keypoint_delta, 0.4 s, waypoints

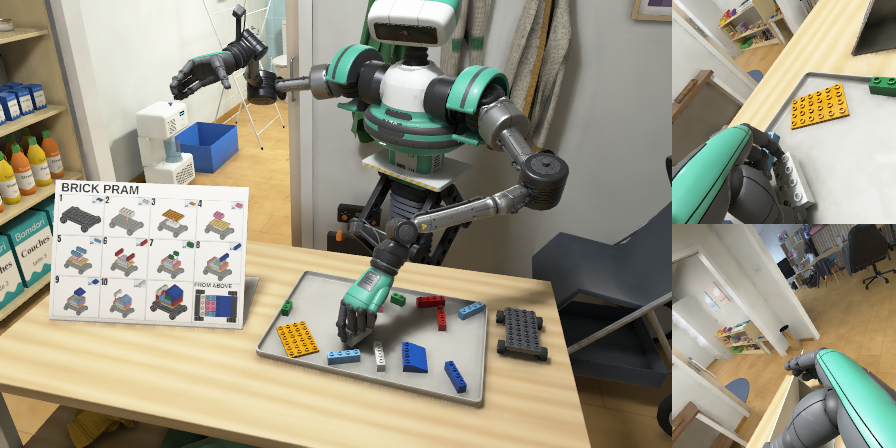R -299 296 1169, 6 34 -94, -100 3 -5, 96, tips 15 -12 123, 21 106 124, 4 106 125, -13 107 122, -28 104 102. L 56 700 824, -1 100 0, 68 0 73, 37, tips 15 -11 125, 16 -83 125, 6 -44 70, -10 -40 62, -21 -39 56. Camera 732, 1 48 88, 100 -2 0

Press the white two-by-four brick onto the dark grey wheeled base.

R500500500500499500500499501 L533463501487499490511499510t504467493i503534493m500500495r500500496l500500497
